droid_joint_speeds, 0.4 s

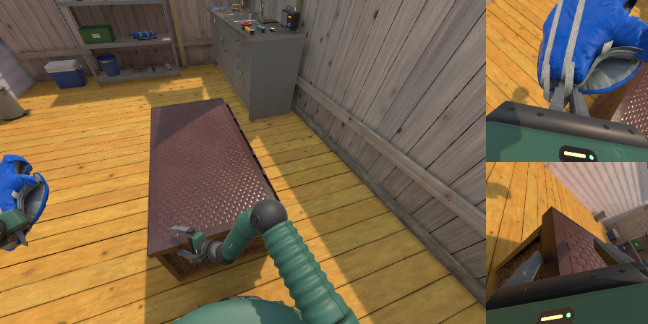R joints -20 75 21 101 146 52 -80, 456 267 528, 37 85 -38, 53 14 84, 110. L joints 107 23 61 109 142 -22 21, 392 645 821, 45 46 -77, 72 -70 0, 12. Torso joints 365. Base. Camera 116 3 1354, 70 -3 -71, -4 -100 1

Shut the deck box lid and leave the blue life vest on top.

[-0.05, 0.04, -0.02, 0.01, 0.08, 0.02, -0.07, 0.00, -0.03, 0.02, -0.02, -0.02, -0.02, -0.01, 0.01, 1.00, -0.001, 0.000, 0.000, 0.000]
